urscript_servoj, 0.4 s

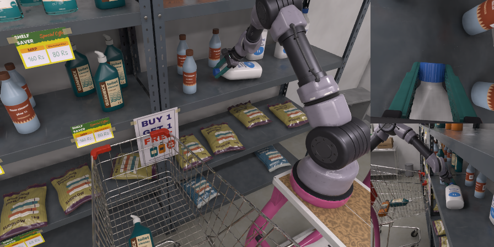R joints 85 43 -26 93 64 53 13, 172 -827 1073, 37 -52 -77, -21 -85 48, 37. Camera 841 208 1681, -34 -72 -61, -90 43 -2
servoj([1.4891, 0.7441, -0.4529, 1.6301, 1.1120, 0.9263, 0.2265])
rq_move(136)

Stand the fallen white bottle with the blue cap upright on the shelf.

servoj([1.5591, 0.6090, -0.4294, 1.7161, 1.3047, 0.9798, 0.1920])
rq_move(168)
